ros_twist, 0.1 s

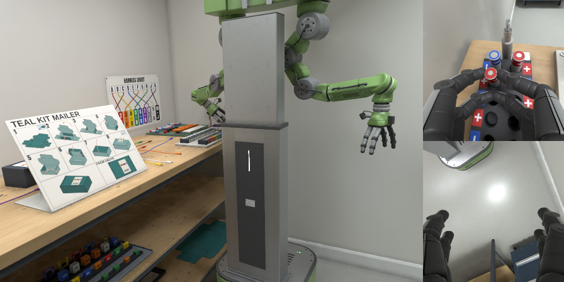R 40 -478 37, 0 0 -100, 89 -46 0, 126, tips 18 -74 147, 18 74 147, -18 74 147, -18 -74 147. L 364 422 58, 30 -66 -69, -95 -28 -14, 11, tips 18 10 142, 18 -17 146, -18 -5 141, -18 5 141. Base. Camera -1335 -569 370, 82 54 -22, 54 -84 -5

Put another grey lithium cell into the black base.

right_twist: {linear: {x: 0.000, y: 0.000, z: 0.000}, angular: {x: 0.00, y: 0.00, z: 0.00}}
right_gripper: {position: 0.126}
right_thumb: {thumb_x: 0.000, thumb_y: 0.000, thumb_z: 0.000}
right_index: {index_x: 0.000, index_y: 0.000, index_z: 0.000}
right_middle: {middle_x: 0.000, middle_y: 0.000, middle_z: 0.000}
right_ring: {ring_x: 0.000, ring_y: 0.000, ring_z: 0.000}
left_twist: {linear: {x: 0.001, y: 0.000, z: 0.027}, angular: {x: 0.00, y: 0.00, z: 0.00}}
left_gripper: {position: 0.000}
left_thumb: {thumb_x: 0.001, thumb_y: 0.035, thumb_z: 0.015}
left_index: {index_x: 0.000, index_y: -0.057, index_z: 0.017}
left_middle: {middle_x: 0.000, middle_y: -0.045, middle_z: 0.020}
left_ring: {ring_x: 0.000, ring_y: 0.045, ring_z: 0.020}
cmd_vel: {linear: {x: 0.000, y: 0.000}, angular: {z: 0.00}}
